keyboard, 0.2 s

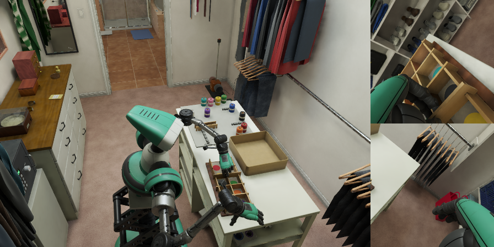R 257 1009 653, 0 100 0, 97 0 24, 96, tips 15 -12 123, 21 106 124, 4 106 125, -13 107 122, -28 104 102. L 250 1221 1110, 23 97 2, -5 -1 100, 0, tips 14 -38 125, 23 -55 125, 5 -53 126, -10 -43 56, -22 -42 51. Base. Camera 1293, 0 60 80, 100 0 0

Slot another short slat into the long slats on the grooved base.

L> f4 x1 index 1 0 0
